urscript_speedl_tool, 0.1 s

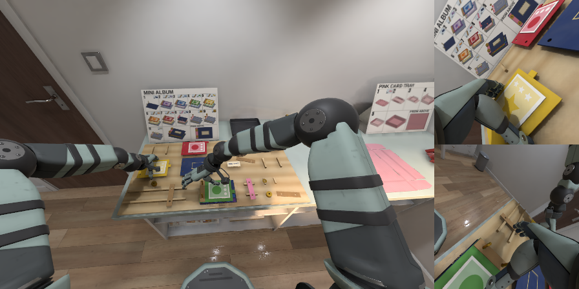R -64 544 297, 6 99 -9, -100 5 -6, 81, tips 12 -30 91, 18 109 90, 3 109 92, -11 108 90. L -312 596 427, -1 100 1, 7 1 -100, 81, tips 12 18 99, 18 -92 102, 3 -88 105, -10 -90 102. Base. Camera 616, 0 71 71, 100 0 0

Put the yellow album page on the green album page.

speedl(in_tool([0.001, -0.010, -0.003, 0.00, 0.00, 0.00]), a=5) # right
rq_move(0) # right
set_thumb([0.001, 0.025, 0.023]) # right
set_index([-0.003, -0.028, 0.024]) # right
set_middle([0.001, -0.031, 0.027]) # right
set_ring([0.003, -0.040, 0.043]) # right
speedl(in_tool([0.001, -0.001, -0.012, 0.00, 0.00, 0.00]), a=5) # left
rq_move(0) # left
set_thumb([0.000, 0.000, 0.000]) # left
set_index([0.000, 0.000, 0.000]) # left
set_middle([0.000, 0.000, 0.000]) # left
set_ring([0.000, 0.000, 0.000]) # left
set_base([0.000, 0.000, 0.00])
